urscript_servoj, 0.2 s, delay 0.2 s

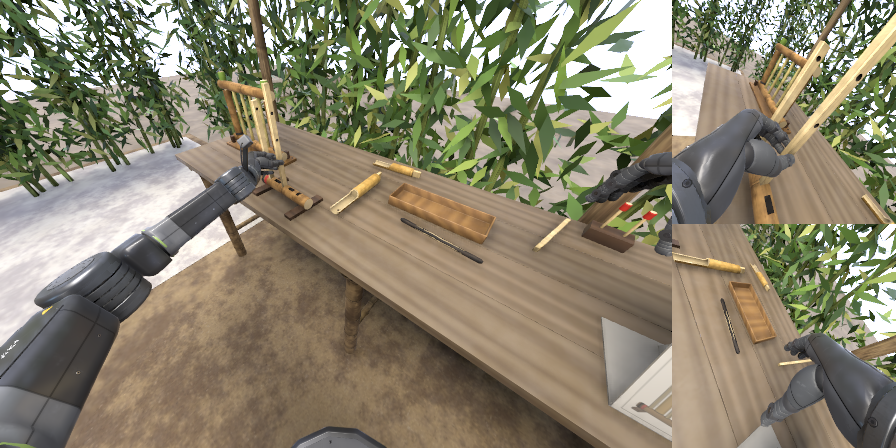R joints 14 107 16 108 99 -69 24, 452 -425 255, 0 0 -100, 100 0 0, 96, tips 15 -12 123, 21 106 124, 4 106 125, -13 107 122, -28 104 102. L joints 79 33 -64 62 14 -28 129, 825 238 147, 73 -59 -34, -65 -75 -9, 8, tips 15 -36 125, 21 -59 125, 4 -57 126, -13 -52 121, -28 -54 110. Torso joints 180. Base. Camera 167 4 487, 73 5 -68, 6 -100 -1
servoj([0.2423, 1.8671, 0.2847, 1.8847, 1.7262, -1.2090, 0.4108]) # right
rq_move(0) # right
set_thumb([0.015, -0.012, 0.123]) # right
set_index([0.021, 0.106, 0.124]) # right
set_middle([0.004, 0.106, 0.125]) # right
set_ring([-0.013, 0.107, 0.122]) # right
set_little([-0.028, 0.104, 0.102]) # right
servoj([1.3738, 0.5754, -1.1122, 1.0825, 0.2455, -0.4961, 2.2546]) # left
rq_move(235) # left
set_thumb([0.015, -0.036, 0.125]) # left
set_index([0.021, -0.059, 0.125]) # left
set_middle([0.004, -0.057, 0.126]) # left
set_ring([-0.013, -0.052, 0.121]) # left
set_little([-0.028, -0.054, 0.110]) # left
set_torso([0.180])
set_base([0.000, 0.000, 0.0000])

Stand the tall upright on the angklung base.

servoj([0.2405, 1.8682, 0.2852, 1.8840, 1.7267, -1.2079, 0.4107]) # right
servoj([1.3706, 0.5750, -1.1145, 1.0741, 0.2509, -0.4814, 2.2484]) # left
rq_move(232) # left
set_thumb([0.015, -0.035, 0.125]) # left
set_index([0.021, -0.060, 0.125]) # left
set_middle([0.004, -0.058, 0.126]) # left
set_ring([-0.013, -0.053, 0.121]) # left
set_little([-0.028, -0.055, 0.110]) # left
